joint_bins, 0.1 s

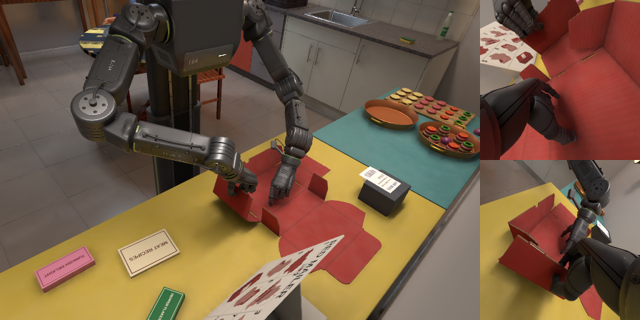R joints 55 49 -76 96 91 -55 -49, 463 -148 98, 0 -6 -100, 6 100 -6, 1, tips 14 24 94, 17 35 89, 5 38 53, -9 40 55, -18 35 43. L joints 33 20 -55 81 55 -54 -30, 483 4 13, 1 0 -100, -36 93 0, 46, tips 11 0 104, 12 -80 104, 5 -37 63, -8 -34 56, -18 -33 50. Torso joints 806. Base. Camera 916 -618 718, -56 57 -61, 66 74 8

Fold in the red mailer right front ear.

133 119 125 127 121 121 140 0 128 128 128 128 128 128 128 128 128 128 128 128 128 128 128 128 128 128 128 128 128 128 92 128 128 128 128 128 128 128 128 128 128 128 128 128 128 128 128 128 128 128
